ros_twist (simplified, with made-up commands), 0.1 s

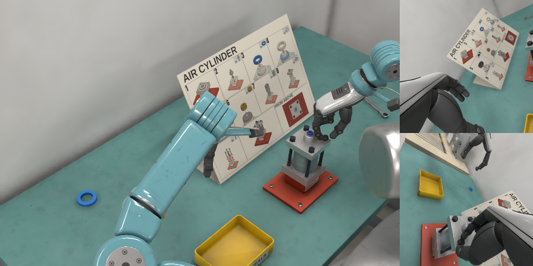R 493 -133 172, 0 -1 -100, 53 85 -1, 5, tips 14 33 123, 17 62 125, 7 45 63. L 525 191 232, 0 0 -100, -96 28 0, 63, tips 15 -8 125, 21 -86 126, 4 -86 126. Base. Camera -159 617 1005, 64 -39 -66, -52 -85 0

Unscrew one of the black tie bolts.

right_twist: {linear: {x: 0.000, y: 0.000, z: 0.000}, angular: {x: -0.03, y: 0.02, z: -1.92}}
right_gripper: {position: 0.006}
right_thumb: {thumb_x: 0.000, thumb_y: 0.000, thumb_z: 0.000}
right_index: {index_x: 0.000, index_y: 0.000, index_z: 0.000}
right_middle: {middle_x: 0.000, middle_y: 0.000, middle_z: 0.000}
left_twist: {linear: {x: 0.000, y: 0.000, z: 0.000}, angular: {x: 0.00, y: 0.00, z: 0.00}}
left_gripper: {position: 0.064}
left_thumb: {thumb_x: 0.000, thumb_y: 0.000, thumb_z: 0.000}
left_index: {index_x: 0.000, index_y: 0.000, index_z: 0.000}
left_middle: {middle_x: 0.000, middle_y: 0.000, middle_z: 0.000}
cmd_vel: {linear: {x: 0.000, y: 0.000}, angular: {z: 0.00}}
